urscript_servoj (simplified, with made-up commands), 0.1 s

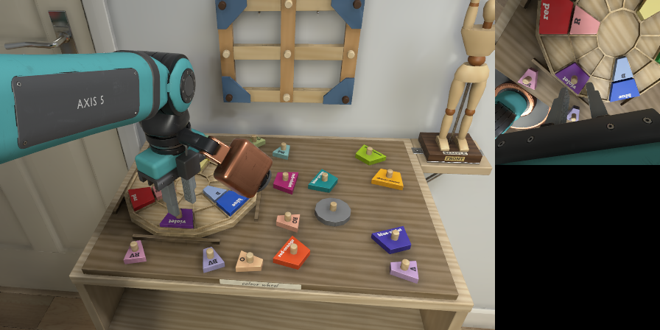R joints 5 -7 118 0 69 112, 561 -44 80, 0 0 -100, 89 -45 0, 30. Camera 81 -276 541, 78 18 -60, 20 -98 -4
servoj([0.0863, -0.1250, 2.0555, -0.0016, 1.2094, 1.9531])
rq_move(186)

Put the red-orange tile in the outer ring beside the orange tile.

servoj([0.1891, -0.1319, 2.0438, -0.0019, 1.2276, 1.8507])
